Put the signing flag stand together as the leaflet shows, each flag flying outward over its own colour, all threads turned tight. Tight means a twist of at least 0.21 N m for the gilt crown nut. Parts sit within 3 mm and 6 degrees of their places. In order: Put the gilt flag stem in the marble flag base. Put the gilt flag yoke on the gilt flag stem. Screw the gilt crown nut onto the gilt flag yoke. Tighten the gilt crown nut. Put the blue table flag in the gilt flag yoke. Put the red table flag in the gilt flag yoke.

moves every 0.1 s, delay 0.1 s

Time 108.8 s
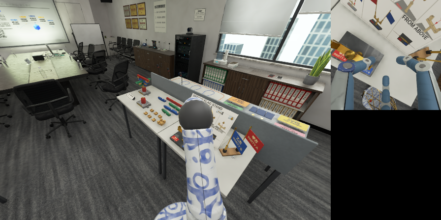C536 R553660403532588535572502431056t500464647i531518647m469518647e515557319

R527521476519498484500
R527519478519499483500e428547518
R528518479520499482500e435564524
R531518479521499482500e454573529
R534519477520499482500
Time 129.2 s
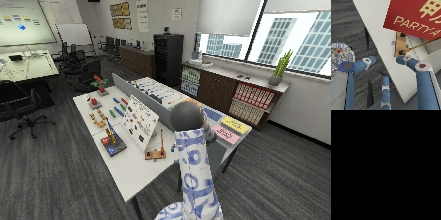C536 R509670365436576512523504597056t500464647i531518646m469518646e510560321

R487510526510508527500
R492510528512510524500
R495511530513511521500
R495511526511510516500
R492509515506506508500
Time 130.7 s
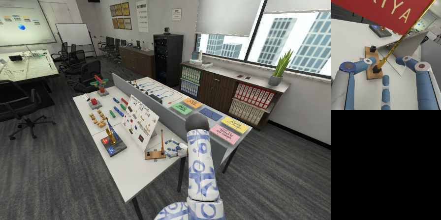C536 R498679386412527540541497591050t500468647i529516646m471517646e526587342

R488508505500500501500t500505500i496498500m504497500
R489507504t500505500i496498500m504498500
R491505504t500505500i496498500m504498500
R494503503t500505500i496498500m504498500
R497502501t500505500i496498500m504498500
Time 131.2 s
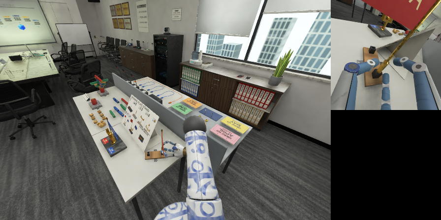C536 R492683389412526540541498591037t500475647i524514646m476514646e524590344

Rt500505500i496498500m504498500
R500500500t500505500i496498500m504498500
Rt500505500i496498500m504497500
Rt500505500i496498500m504497500
Rt500505500i496497500m504497500
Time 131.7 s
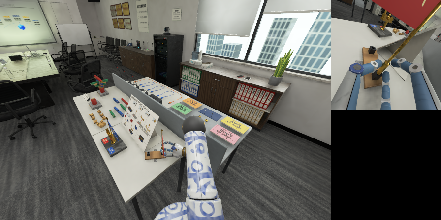C536 R491684389412526540541498591024t500482647i518511646m482511647e523591344

Rt500501500i496497500m504498500
Rt500504498i496497498m504498498
Rt500510495i489493494m511494494
Rt500516492i484490490m516490490
R500498500t500516491i485489490m515489490
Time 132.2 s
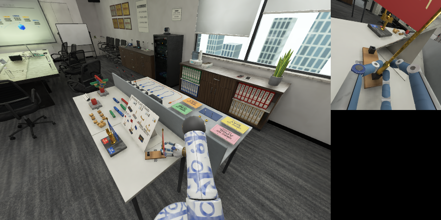C536 R491684389412526540541498591016t500485647i514509646m487509646e523591344

R500490500t500517491m511489493
R501481499i489489492m507489494e496484493
R503474492t500516492i490488493m506489495e496478490
R505473484i491488493
R508479472i493489494m505488495
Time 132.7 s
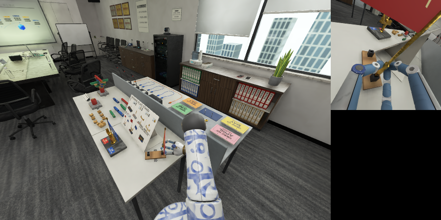C536 R492677388412526540541498591009t500485646i508508643m492508643e522584341

R510487463
R509494463t500517491i494488494m504488495
R508498466
R507500473i495488495m503487496e504499499
R505500481e502501500
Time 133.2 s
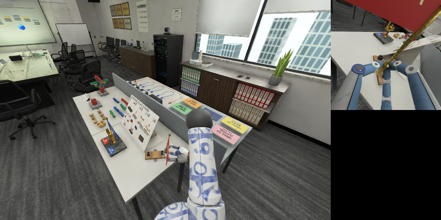C536 R496670370413526541542498591009t500485647i508507643m492507643e525576336

R502500489
hold
R500500500t500519490i496488495m502487496
hold
Ri497488495m501487496
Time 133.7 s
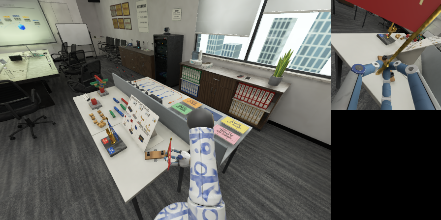C536 R498670365412526541541498591009t500484647i509507644m492507643e526576336

B500504500
B501512500
B501521500
B501528500
Rt500520489i498487496m500487497 B502535500
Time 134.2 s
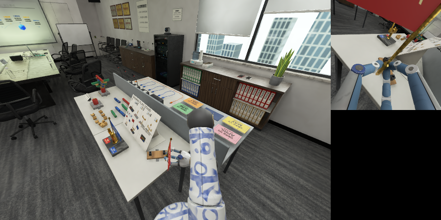C536 R498670365412526540541498591009t500484647i509507644m492507643e526576336

B502541501
B502547501
B503551500
B503554500
B503556501
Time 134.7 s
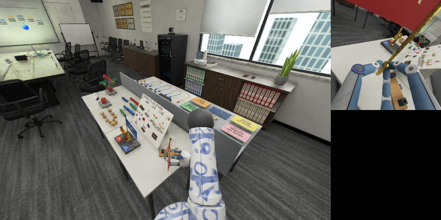C536 R498670365412526540541498591009t500484647i509506644m492507644e526576336

B503556501
B503555500
B503553500
B502550500
B502545501
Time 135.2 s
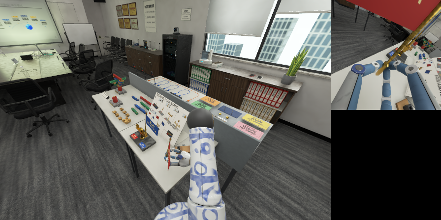C536 R498670365412526540541498591009t500484647i509506644m492507644e526576336

B502540501
B502534500
B501526500
B501518500
B501510500
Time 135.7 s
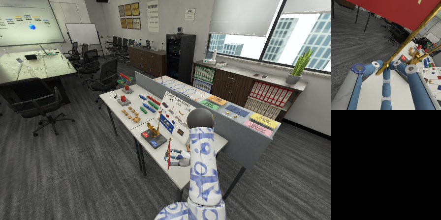C536 R498670365412527540541498591009t500484647i509506644m492507644e527576336

B501506500
B504514500
B509528500
B514541500
B516547500
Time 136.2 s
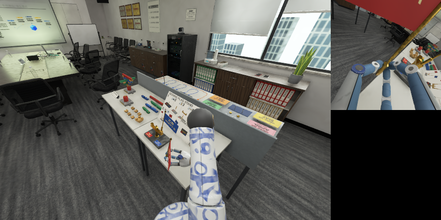C536 R497670365412526540541498591009t500484647i509506644m492507644e525576336

B515546499
B512537499
B507524500
B504510500
B505507500
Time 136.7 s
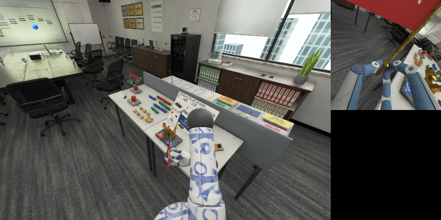C536 R498670365412527540541498591009t500484647i509506644m492507644e527576336

B511515500
B519526500
B526535501
B531542501
B535548500
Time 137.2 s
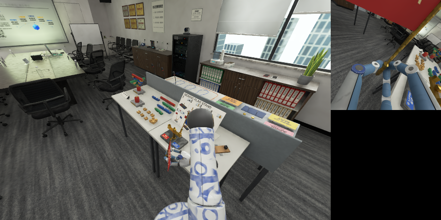C536 R497670365412526540541498591009t500484647i509506644m492507644e526576336

B537550500
B538551501
B536549501
B534546500
B529540500
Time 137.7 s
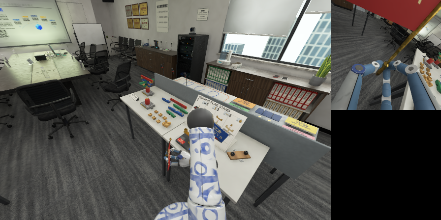C536 R498670365412526540541498591009t500484647i509506644m492507644e526576336

B524533501
B518525501
B511515500
hold
hold
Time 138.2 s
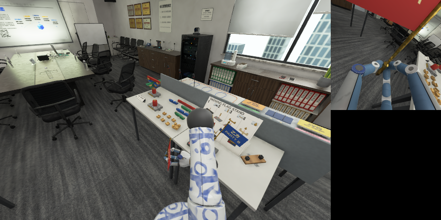C536 R498670365412527540541498591009t500484647i509506644m492507644e527576335

hold
hold
R501495509500505500500
R503489519500511500500
R504485526501517499500
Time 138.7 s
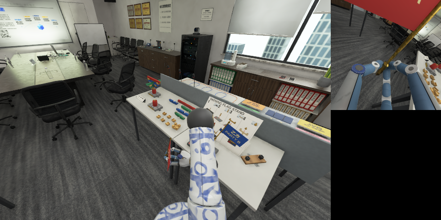C536 R498669367414526543544498590009t500484647i509506644m492507644e526575335

R504484530501522499500
R504483530501525499500
R504483529501527499500
R504484528500528499500
R503485526500527498500e476482480
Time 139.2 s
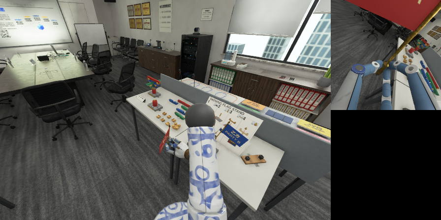C536 R501662381434527570572496569009t500484647i509506644m492507644e521564327

R504485525500527498500
R505486524500528499500
R507487523500528499500
R508488522500528499500
R510489521500528499500
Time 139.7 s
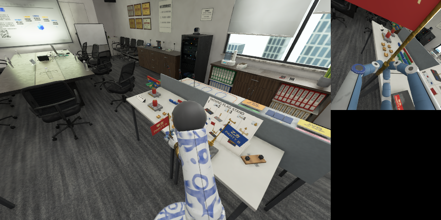C536 R506654397482529594598493521009t500484647i510506644m492507644e509557317

R512490520499528499500
R515491518499528499500
R518493517499527499500
R520494516499527499500
R522495515499527499500
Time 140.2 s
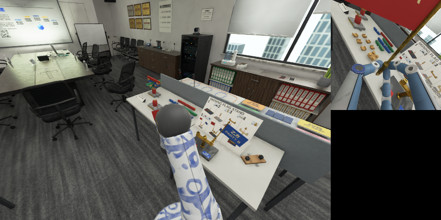C536 R515649407531530590595491470009t500484647i510506644m492507644e498557314

R524496513499528499500
R527497511499528499500
R530498510499527499500
R532499509499527499500
R535500509499527500500
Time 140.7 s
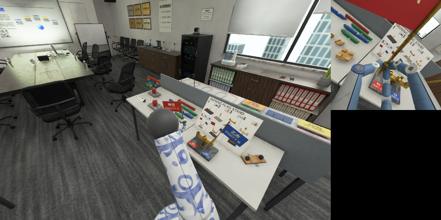C536 R530648413572531563568488428009t500484647i510506644m492507644e492566320

R537501509499526500500
R536504508499522500500
R531507506499516500500
R520509502500509500500
R508509499
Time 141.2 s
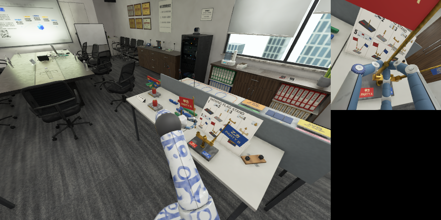C536 R549650415591533525531486406009t500484647i510506644m492507644e497580334

R501506499
hold
hold
hold
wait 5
R504502497
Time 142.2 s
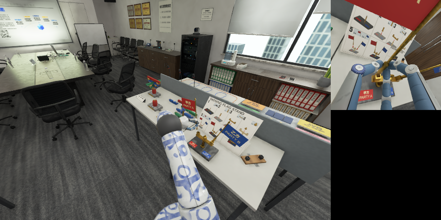C536 R551653415592533523529486405009t500484647i510506644m492507644e498582335

R507505495499500501500
R506505496
R504503497499499501500
hold
R501500499
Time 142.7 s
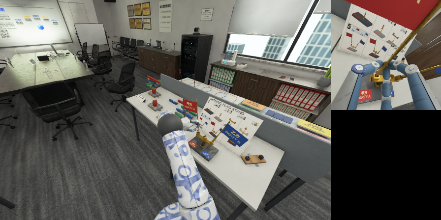C536 R553655414591534524530485406009t500484647i510506644m492507644e499581335

R500501500
hold
hold
hold
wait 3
R500501500500501499500
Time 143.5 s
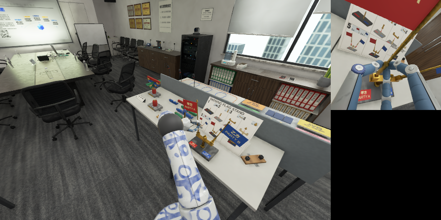C536 R554655413591534524530485406009t500484647i510506644m492507644e499581335

R500503500
R501504499
R501503499
R501505499
R501507499
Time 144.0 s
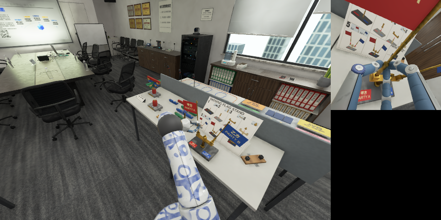C536 R554657413592533523529485406009t500484647i510506644m492507644e498583336

R501508498
R501509498
R501508499
R501506499
R501503499
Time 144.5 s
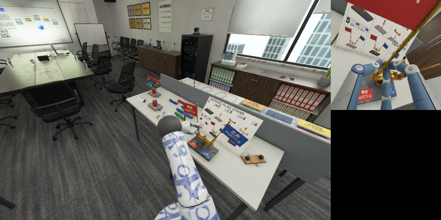C536 R554661412592533523529485406009t500484647i510506644m492507644e498585337

hold
R500500500
hold
Rt500516492i498491497m502494498
R500501500499500501500t500505498i499497499m500497500
R500502500t500499500i501500500m499500500
R499501500t500499500i501500500m498500500
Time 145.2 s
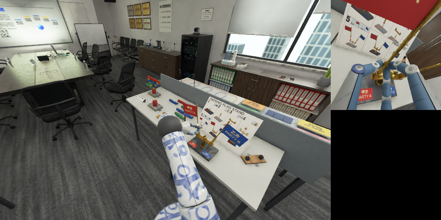C536 R555662412591534523529484406010t500484647i510507644m492507644e498585337

R498499499t500499499i502501500m498501500
R496497498t500499499i503501500m497501500
R493494498t500495499i506503500m493503501
R488492498t500488499i512506501m487506502
R484489497t500484499i516509502m483508502
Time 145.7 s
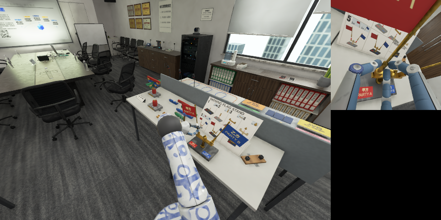C536 R553661412591534523529484406017t500480647i513508644m489509644e498584337

R480486496t500487500i515508502m484508502
R476484495m489505501
R474480494
R473477494i503501500
R474474494
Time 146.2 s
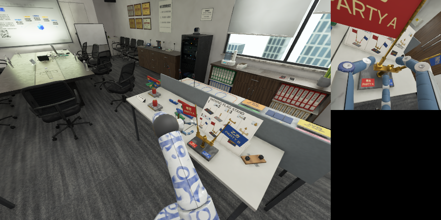C536 R541653410591534523530484406054t500464647i530517646m470517646e494580332

R475474494
R475473495
R476472495
R478475495
R481477495
